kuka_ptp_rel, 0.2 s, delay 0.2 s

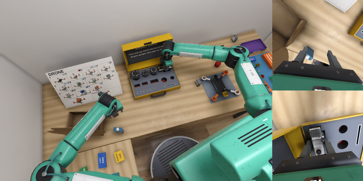R joints 74 33 -84 79 -102 84 -29, 678 -200 72, 0 0 -100, -97 26 0, 43. L joints 103 54 -114 115 -89 74 -121, 522 265 151, 1 0 -100, 0 -100 0, 67. Torso joints 655. Base. Camera 189 226 1097, 39 -14 -91, -49 -87 -8

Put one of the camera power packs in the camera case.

R: PTP_REL {A1 0.79, A2 0.29, A3 0.34, A4 0.71, A5 0.50, A6 0.96, A7 0.29}
R: GRIP(48.7)
